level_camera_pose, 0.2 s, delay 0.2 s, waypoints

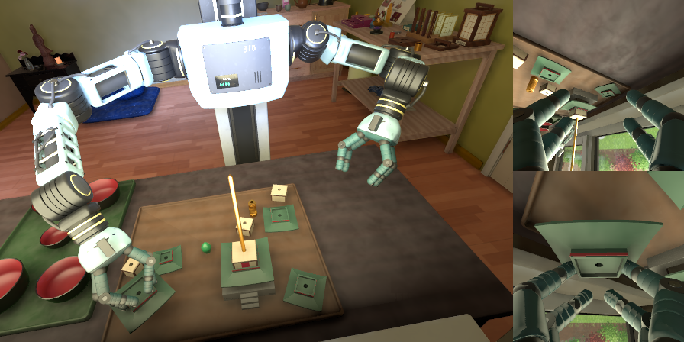R -260 471 256, 47 79 -40, 65 1 76, 46, tips 18 -30 131, 19 32 131, -19 14 128, -19 -15 128. L 199 397 477, -45 79 -42, 68 0 -73, 62, tips 18 39 131, 19 -40 131, -19 -39 131, -19 38 131. Base. Camera 567, -5 62 79, 100 8 0
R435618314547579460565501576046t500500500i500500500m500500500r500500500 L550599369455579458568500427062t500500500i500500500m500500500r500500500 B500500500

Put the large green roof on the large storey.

R445592318554579471547501588031t500504500i500491499m500509503r500491503 L550599369454578458568500427062m500499500
